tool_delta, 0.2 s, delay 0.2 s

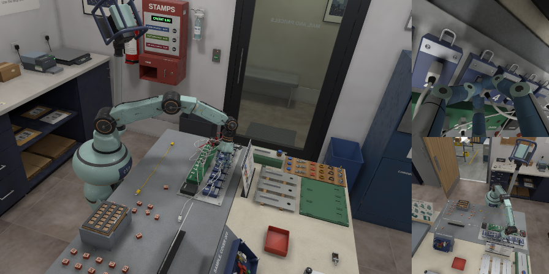R 181 1080 1439, -9 96 -27, -29 -28 -91, 5, tips 0 -5 142, 13 3 145, -12 4 145. Base. Camera 2023, 4 53 85, 100 -8 0

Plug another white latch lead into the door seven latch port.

R500496501496500500506t500505497i468493478m533493477 B500500500
